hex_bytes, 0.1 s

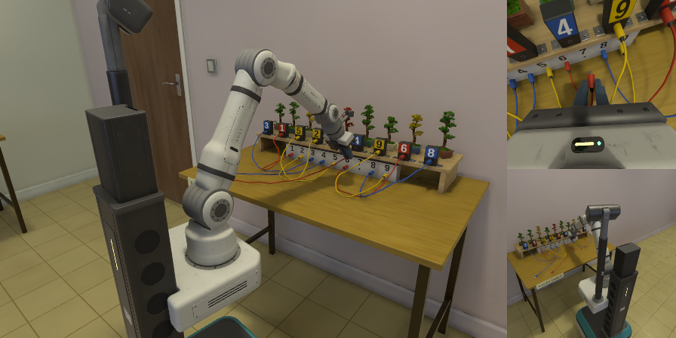R 352 453 1284, 47 82 33, 58 -1 -81, 13. Base. Camera 568, -1 36 93, 100 4 0

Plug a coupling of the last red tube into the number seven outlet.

7E68018F386280177DFFF800800800
